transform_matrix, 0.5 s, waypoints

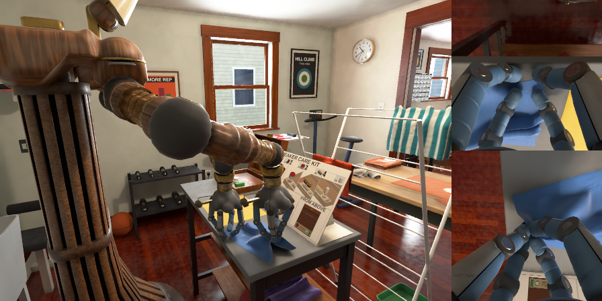R 473 -536 74, 0 -9 -100, 75 66 -6, 2, tips 0 -6 182, 17 1 177, 2 16 179, -9 4 183. L 391 -347 19, 1 0 -100, -65 76 -1, 28, tips 0 23 178, 24 0 179, 0 -24 178, -26 -2 180. Base. Camera -6 -1088 539, 47 86 -22, 87 -49 -3
right matrix: -0.665 0.746 -0.004 0.473 0.744 0.663 -0.085 -0.536 -0.061 -0.059 -0.996 0.074; gripper: 0.002; thumb: 0.000 -0.006 0.182; index: 0.017 0.001 0.177; middle: 0.002 0.016 0.179; ring: -0.009 0.004 0.183
left matrix: -0.761 -0.649 0.011 0.391 -0.649 0.761 0.002 -0.347 -0.010 -0.006 -1.000 0.019; gripper: 0.028; thumb: 0.000 0.023 0.178; index: 0.024 0.000 0.179; middle: 0.000 -0.024 0.178; ring: -0.026 -0.002 0.180
base: 0.000 0.000 0.000

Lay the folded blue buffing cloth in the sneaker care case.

right gripper: 0.000; thumb: 0.000 0.011 0.172; index: 0.004 0.000 0.170; middle: 0.000 -0.001 0.169; ring: 0.016 0.000 0.170
left matrix: -0.761 -0.649 0.006 0.394 -0.649 0.761 0.015 -0.346 -0.014 0.007 -1.000 0.055; thumb: 0.000 0.024 0.179; middle: 0.000 -0.024 0.179; ring: -0.023 0.000 0.179
